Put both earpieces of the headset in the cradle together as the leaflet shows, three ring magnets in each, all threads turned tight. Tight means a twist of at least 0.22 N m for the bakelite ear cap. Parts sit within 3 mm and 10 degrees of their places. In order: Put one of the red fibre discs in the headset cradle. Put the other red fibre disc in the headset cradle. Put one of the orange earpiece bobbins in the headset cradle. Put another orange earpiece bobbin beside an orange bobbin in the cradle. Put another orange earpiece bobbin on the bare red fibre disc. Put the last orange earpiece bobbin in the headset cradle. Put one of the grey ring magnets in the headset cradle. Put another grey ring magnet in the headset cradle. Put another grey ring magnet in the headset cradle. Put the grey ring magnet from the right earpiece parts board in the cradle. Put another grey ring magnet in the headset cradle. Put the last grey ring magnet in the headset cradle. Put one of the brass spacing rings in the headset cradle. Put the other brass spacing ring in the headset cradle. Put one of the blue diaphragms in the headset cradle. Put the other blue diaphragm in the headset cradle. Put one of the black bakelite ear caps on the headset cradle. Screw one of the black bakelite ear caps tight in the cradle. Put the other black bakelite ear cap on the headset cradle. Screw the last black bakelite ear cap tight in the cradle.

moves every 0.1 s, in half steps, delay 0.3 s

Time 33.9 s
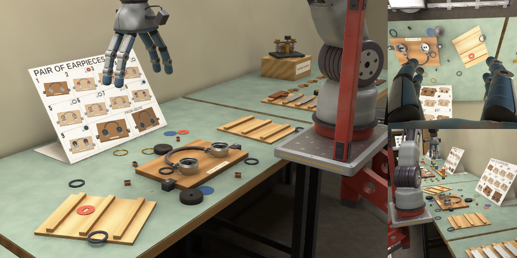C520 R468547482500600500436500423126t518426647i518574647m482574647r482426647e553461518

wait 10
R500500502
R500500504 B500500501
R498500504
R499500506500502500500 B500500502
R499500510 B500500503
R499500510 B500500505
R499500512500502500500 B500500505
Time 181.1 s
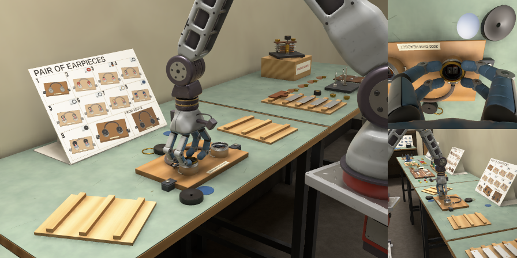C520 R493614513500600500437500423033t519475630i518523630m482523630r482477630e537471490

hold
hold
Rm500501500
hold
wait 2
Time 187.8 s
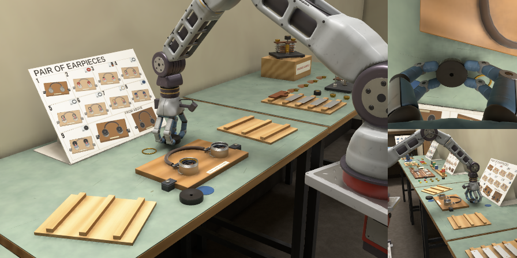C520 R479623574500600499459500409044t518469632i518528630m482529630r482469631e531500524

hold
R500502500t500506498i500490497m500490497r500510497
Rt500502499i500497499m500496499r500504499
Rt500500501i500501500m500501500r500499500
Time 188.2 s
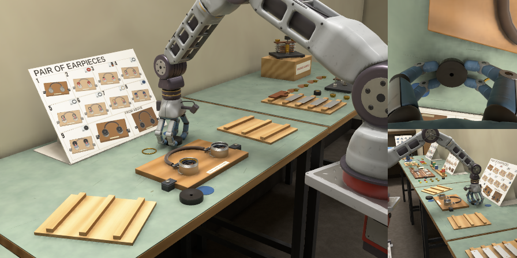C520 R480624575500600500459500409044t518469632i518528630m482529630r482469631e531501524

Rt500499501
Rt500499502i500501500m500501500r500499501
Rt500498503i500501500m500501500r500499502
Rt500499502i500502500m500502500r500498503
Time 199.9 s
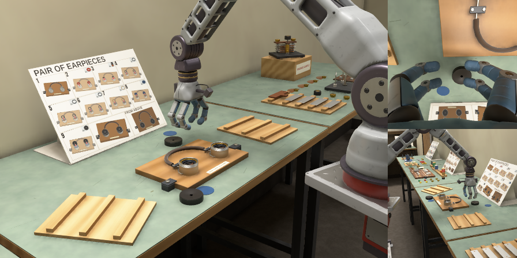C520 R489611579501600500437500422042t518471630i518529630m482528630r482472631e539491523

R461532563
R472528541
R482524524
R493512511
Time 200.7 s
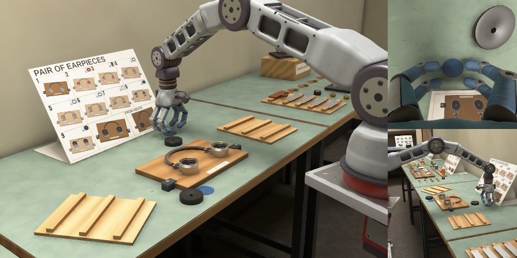C520 R476622599500600500437500422042t518471630i518529630m482528630r482472631e531518535

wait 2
R498502500
R498506500
R500510500
R500510500
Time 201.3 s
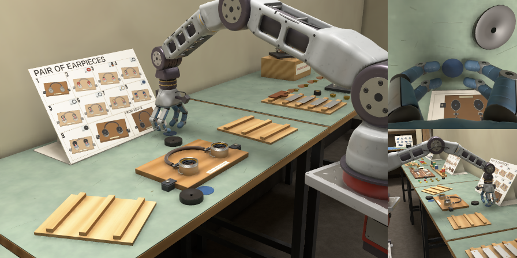C520 R476622599500600500437500422042t518471630i518529630m482528630r482472631e531518535

R500510500
R500508500
R500508500
R500510500
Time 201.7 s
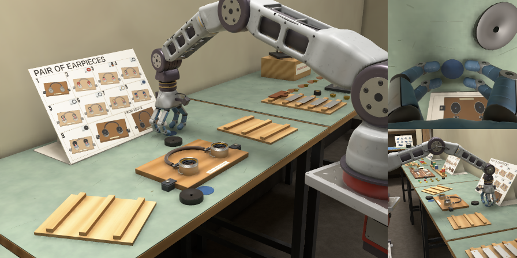C520 R475624599500600500437500422042t518471630i518529630m482528630r482472631e531519535

R500510500
R500508500
R500500500
Ri500500501
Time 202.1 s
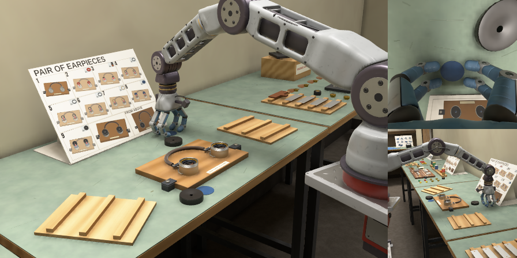C520 R475626599500600500437500422041t518471630i518529630m482528630r482472630e530520535

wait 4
Rt500502500i500498500m500498500r500502500
Rt500505500i500495500m500495500r500505500
hold
Rt500504500i500495500m500495500r500505500
Ri500496500m500496500r500504500
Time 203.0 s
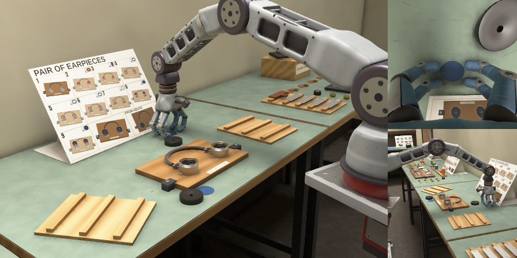C520 R475626599500600500437500422040t518472630i518528630m482528630r482472630e530520535

Rt500502500
Rt500499499i500498499m500498499r500502499
Rt500500499i500496498m500496498r500504498
Ri500497498m500497498r500503498
Rt500499500m500498499r500503499
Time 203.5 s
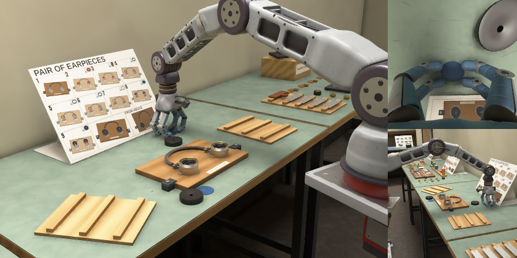C520 R475626599500600500437500422031t518476631i518523631m482523631r482477631e530520535

Rt500499500m500497499
Rt501500500i500497499r500504498
Rt500501500
hold
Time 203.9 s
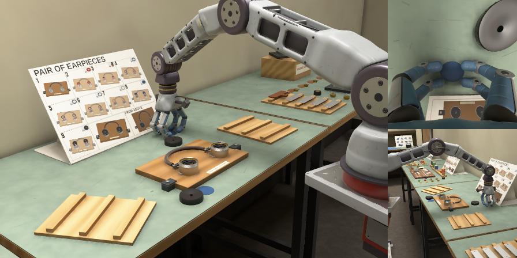C520 R475626599500600500437500422032t518475630i518523630m482523630r482476631e530520535

R500498500t500499500i500498500m500498500r500503499
R500492498
R505480491m500498499
R514460476t500501500i500498499r500504499
R528446457i500497499m500498499
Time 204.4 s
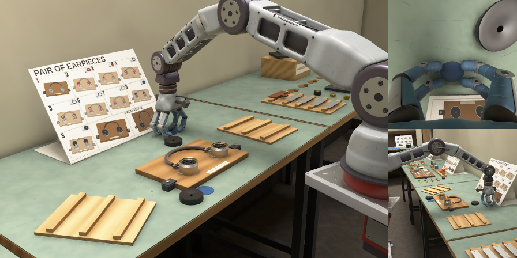C520 R475626599500600500437500422032t518475630i518523630m482522630r482476630e530520535

R526460459m500497499r500505498
hold
hold
hold
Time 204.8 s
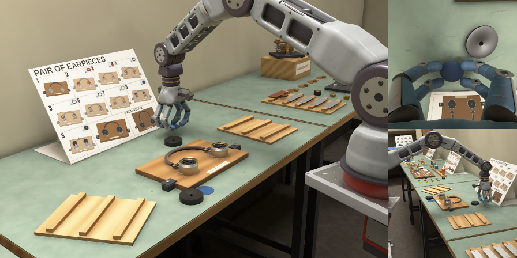C520 R480616592500600501437500422031t518476630i518522630m482522630r482476631e534506530

R502494498
R505488489
R517478470
R531470450
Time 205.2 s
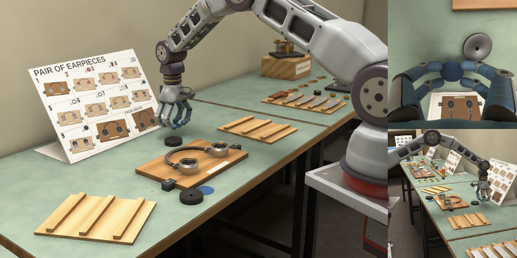C520 R480616592500600500437500422031t518476630i518522630m482522630r482476631e534506530

R545466429
R555468412
R560468403
R562472403
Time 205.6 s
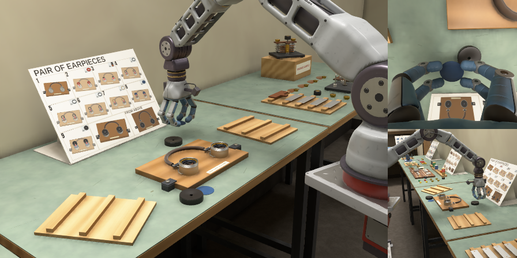C520 R485611584500600501437500422031t518476630i518522630m482522630r482476631e536497526

R560480403
R558484407
R550492420
R541498437
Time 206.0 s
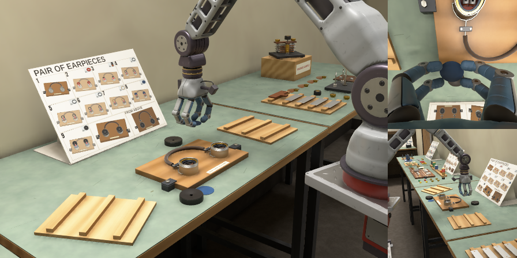C520 R498605563500600501437501422031t518476630i518522630m482522630r482476631e544479514

R529506457
R519508474498500500500
R509508489
hold
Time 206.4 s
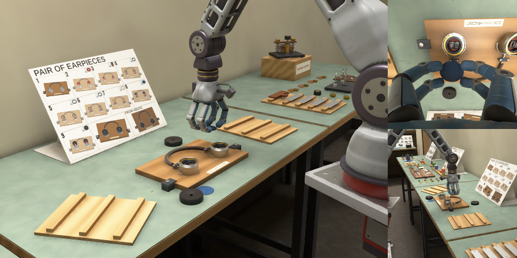C520 R508604547500600501437501422031t518476630i518522630m482522630r482476631e551469504

R500502500
hold
hold
hold
hold
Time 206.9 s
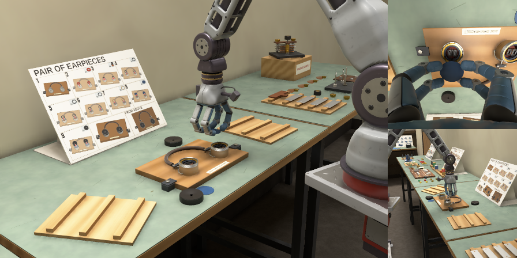C520 R510605544500600500437500422031t518476630i518522630m482522630r482476631e551468503

R504502498
R507504493
R515512486
R520520482
R518526484
R515530488
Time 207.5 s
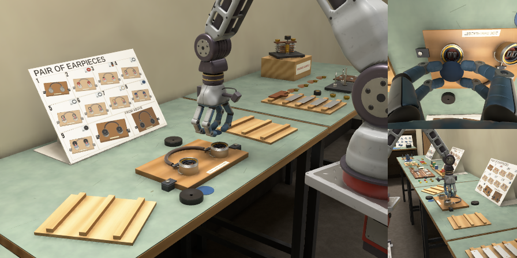C520 R511606543500600500437500422031t518476630i518522630m482522630r482476631e551468503

R507528493
R502520498
R500510500
R500504500
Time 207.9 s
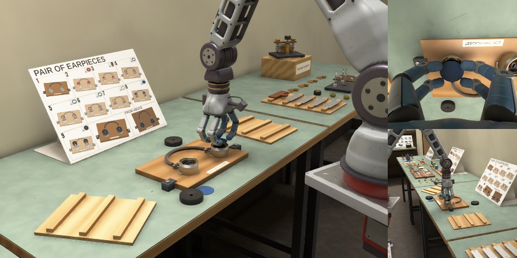C520 R515612540500600500437500422031t518476630i518522630m482522630r482476631e551469504

hold
Rm500498499
Rt500499500i500499499m500500499r500503499
Rt500498500i500502500m500503500r500499499
Rt500497501i500505501m500505501r500497500
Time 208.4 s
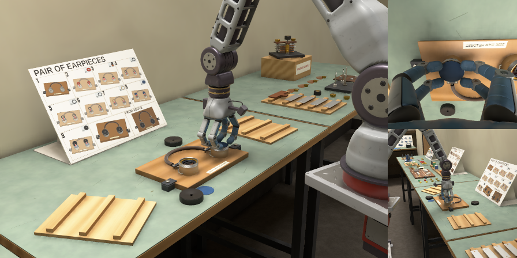C520 R515614540500600500437500422031t518476630i518522630m482522630r482476631e549470506

Rm500505501r500496500
hold
Ri500502500
hold
